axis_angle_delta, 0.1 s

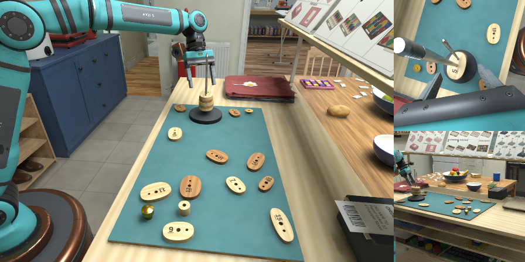R 785 299 144, 13 -43 -89, -95 -30 0, 84. Camera 717 -580 461, 5 85 -52, 100 -5 0

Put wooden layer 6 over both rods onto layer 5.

position: -0.9 0.6 -0.2; rotation: -0.19 -0.09 0.98 19.4
